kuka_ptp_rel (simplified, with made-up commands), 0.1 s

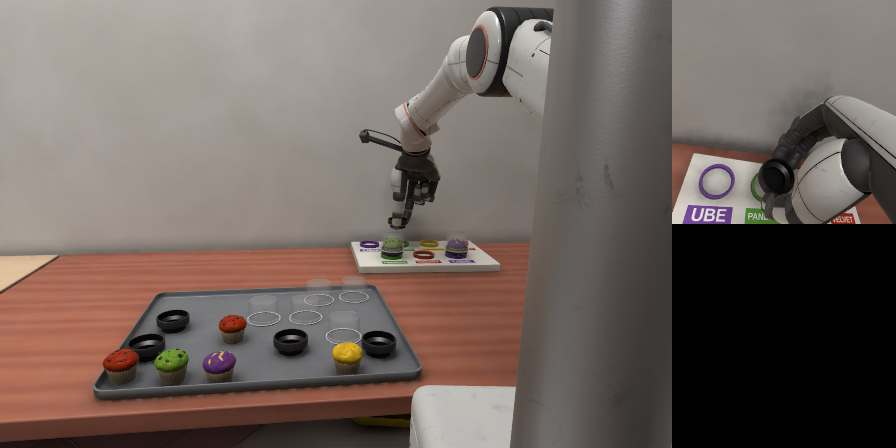R joints -8 60 47 -27 41 26, 938 114 897, 8 11 -99, 96 -28 4, 44, tips 22 33 177, 34 99 178, 9 98 177, -14 60 82, -31 59 74. Torso joints 491. Base. Camera -215 249 1143, 97 2 -22, 3 -100 0

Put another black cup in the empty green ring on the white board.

PTP_REL {A1 0.05, A2 0.67, A3 -0.03, A4 -0.04, A5 -0.75, A6 0.47}
GRIP(29.1)
